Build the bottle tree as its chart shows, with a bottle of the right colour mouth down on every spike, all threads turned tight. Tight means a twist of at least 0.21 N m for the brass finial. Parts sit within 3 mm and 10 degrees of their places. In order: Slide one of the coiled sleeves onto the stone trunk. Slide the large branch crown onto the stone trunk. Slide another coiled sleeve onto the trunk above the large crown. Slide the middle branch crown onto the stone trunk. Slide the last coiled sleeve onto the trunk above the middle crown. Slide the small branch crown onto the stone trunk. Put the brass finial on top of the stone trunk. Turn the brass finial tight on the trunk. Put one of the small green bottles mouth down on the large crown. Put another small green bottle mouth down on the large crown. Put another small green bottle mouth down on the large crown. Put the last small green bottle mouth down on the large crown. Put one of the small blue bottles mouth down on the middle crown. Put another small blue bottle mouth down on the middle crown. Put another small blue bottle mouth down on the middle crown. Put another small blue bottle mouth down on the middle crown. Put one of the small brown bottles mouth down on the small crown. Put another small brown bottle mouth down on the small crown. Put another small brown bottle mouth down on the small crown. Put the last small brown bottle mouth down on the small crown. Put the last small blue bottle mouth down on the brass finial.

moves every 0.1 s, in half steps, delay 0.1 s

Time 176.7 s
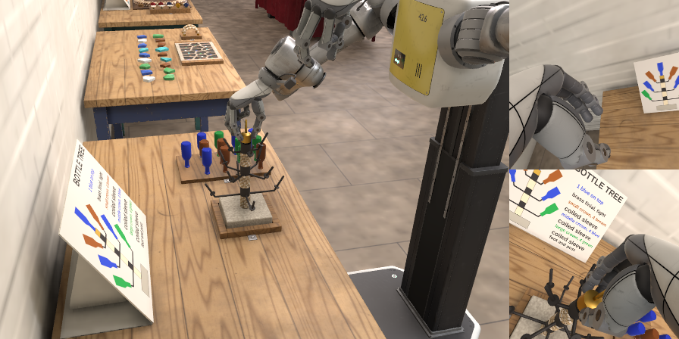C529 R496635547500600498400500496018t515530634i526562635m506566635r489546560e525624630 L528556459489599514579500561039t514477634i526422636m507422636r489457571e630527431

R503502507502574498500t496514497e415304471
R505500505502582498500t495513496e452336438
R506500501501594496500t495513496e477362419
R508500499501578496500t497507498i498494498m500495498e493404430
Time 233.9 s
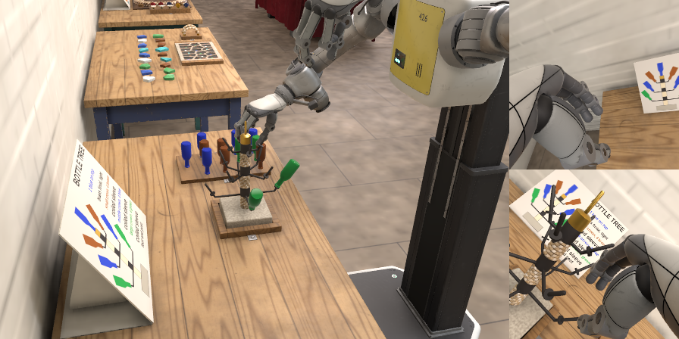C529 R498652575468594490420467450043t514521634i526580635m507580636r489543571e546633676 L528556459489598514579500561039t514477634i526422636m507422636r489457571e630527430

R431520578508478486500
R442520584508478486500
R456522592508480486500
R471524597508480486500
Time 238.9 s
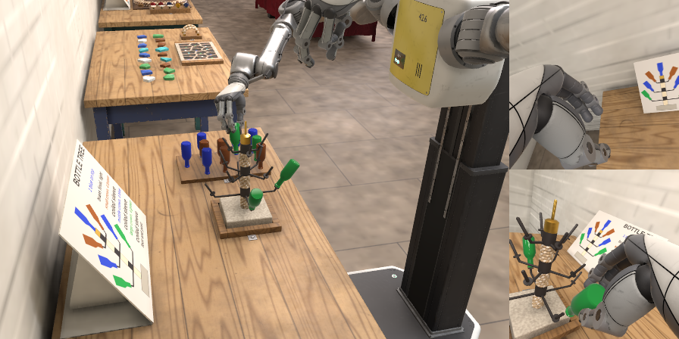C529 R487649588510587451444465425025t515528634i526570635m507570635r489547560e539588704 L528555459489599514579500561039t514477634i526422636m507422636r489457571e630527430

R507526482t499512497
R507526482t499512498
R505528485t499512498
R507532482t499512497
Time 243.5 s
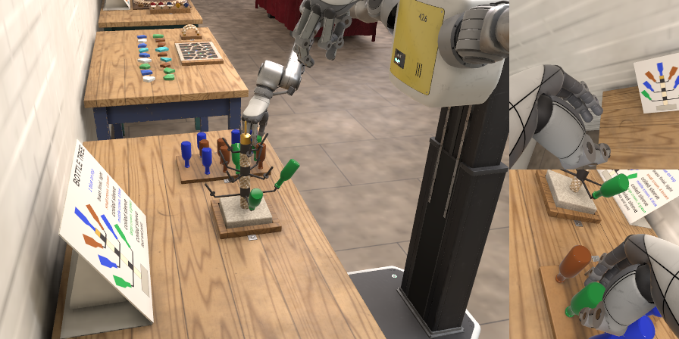C529 R504680633500600500447500415026t515530634i525572636m506571635r489543569e560587719 L528555459489599514579500561039t514477634i526422636m507422636r489457571e630527430

R502444500t501511497r500500497
R492422491502502498500t501511497r500500497
R474418472503504493500t501512497r500501497
R455426456504506489500t501512497r500501497
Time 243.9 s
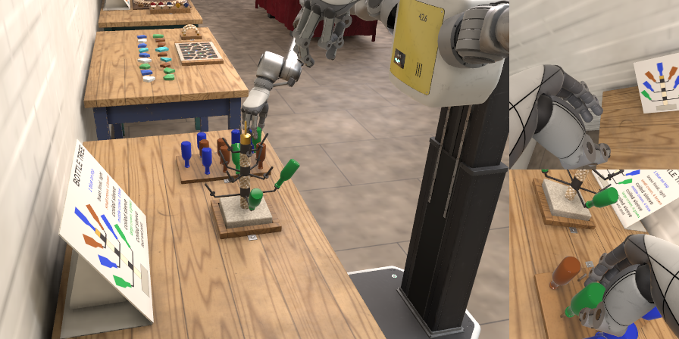C529 R504672633500600500447500415025t515529634i525571635m506571635r489543565e559579720 L528555459489599514579500561039t514477634i526422636m507422636r489457571e630527430

R440440442506506487500t500512497
R435450433506506487500t500512497r500501498
R436456429504508487500t500512497e415500435
R435462425504508487500t500512497r500501499
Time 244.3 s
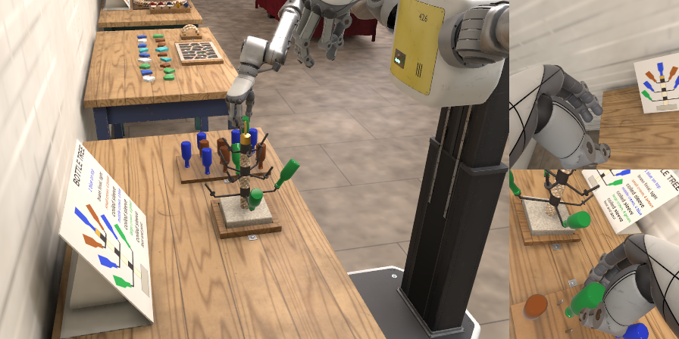C529 R492656620510599504443509418025t515529634i525571635m506571635r489545562e544575711 L528556459490599513579500561039t514477634i526422636m507422636r489457571e630527430

R437468422504508489500t500512497r499502499
R438474420504508489500t500512497
R438480418506506489500t500512497
R441484415506506489500t500512497
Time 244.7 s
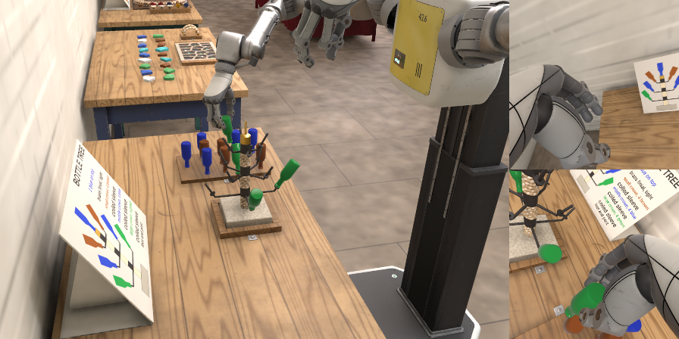C529 R478650603521598506440517422025t515529634i525571635m506571635r489547560e527577695 L528555459489599513579500561039t514477634i526422636m507422636r489457571e630527430

R445488413504508489500t500512497
R449492410504508489500t500512497
R452498409504508489500t500512497
R456502407504508491500t500512497
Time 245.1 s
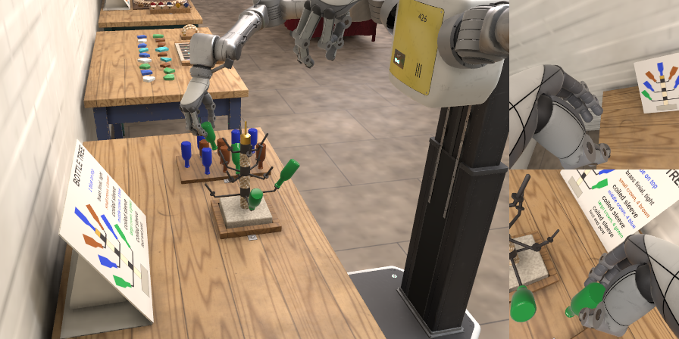C529 R466648584531595509438527426025t515529634i525571635m506571635r488547560e513579672 L528556459490599514579500561039t514477634i526422636m507422636r489457571e630527430

R462504405504508491500t499512497e466504374
R472504404504508491500t499512497
R479504400504508491500t499512497
R487502401504508489500t499512497
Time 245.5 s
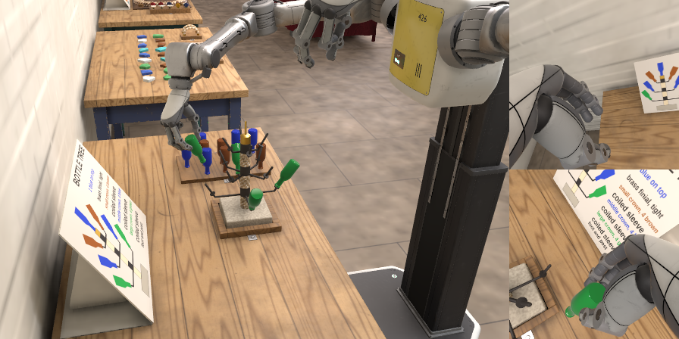C529 R458648562541591510437536431025t515529634i525571635m506571635r488547560e506580645 L528556459489599514579500561039t514477634i526422636m507422636r489457571e630527430

R495500399504506489500t499512497
R502498422503506493500t499512497
R504498467t499511497
Rt499511497m501495498
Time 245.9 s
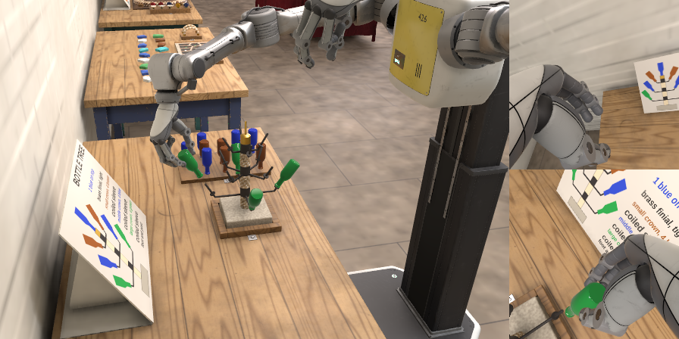C529 R457649541550586511438544435025t515529634i525571635m506571635r488547560e507581617 L528556458489599514579500561039t514477634i526422636m507422636r489457571e630527430

R502498510500500502500t499511497
Rt499512497
Rt499512498
R507506503498500502500t499512498
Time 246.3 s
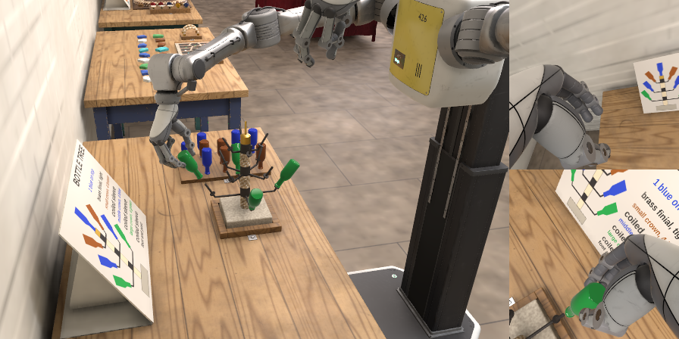C529 R457649540549586511437544436025t515529634i525571635m507571635r488547560e507581616 L528555459489599513579500561039t514477634i526422636m507422636r489457571e630527430

R516518509496502503500t499512497
R521526512494502503500t499512497m499495499e500518531
R521524512t499512497e499512518
R520526510t499512497
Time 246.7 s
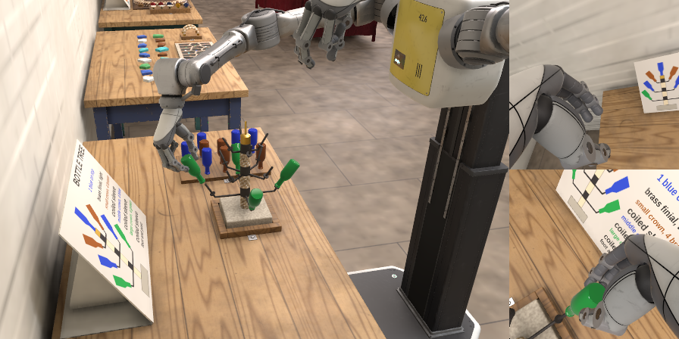C529 R459652541548588509436541435025t515529634i525571635m507571635r488547560e507583622 L528556459489598514579500561039t514477634i526422636m507422636r489457571e630527430

R521532506t499512497m500495498
R521534504t499512497
R519526505t498512497
R513514506t498512497
